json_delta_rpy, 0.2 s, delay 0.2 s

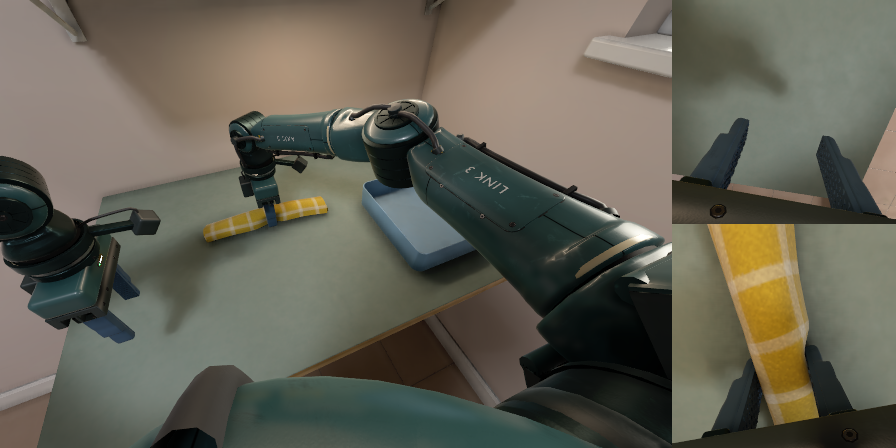R 607 -57 18, 0 0 -100, -100 -1 0, 36. L 390 181 98, 0 0 -100, -100 -1 0, 60. Base. Camera 106 -30 460, 66 -26 -70, -36 -93 0

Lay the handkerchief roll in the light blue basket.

{"right": {"position": {"x": 0.0, "y": -0.1, "z": 14.1}, "grip": 0.24}}
